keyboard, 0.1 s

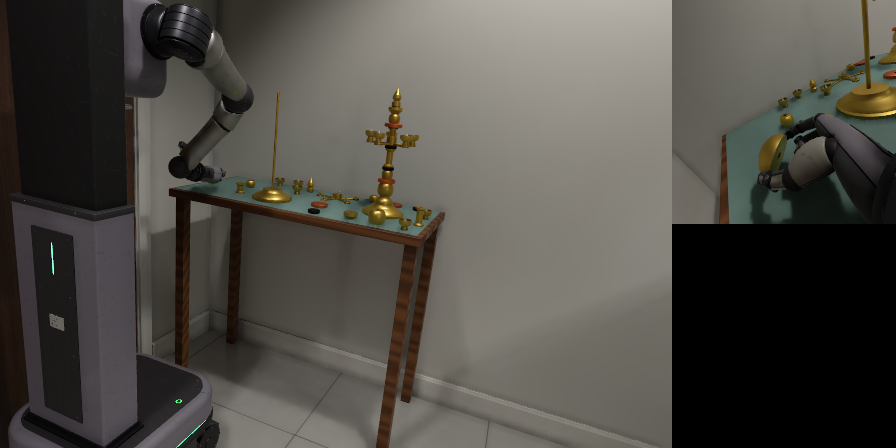R -409 279 1571, -24 35 91, 97 0 25, 34, tips 12 8 104, 13 71 105, 5 38 53, -8 36 47. Base. Camera 1089, 2 25 97, 100 -10 0

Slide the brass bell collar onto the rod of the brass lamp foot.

> a1 f2 s1 i1 x15
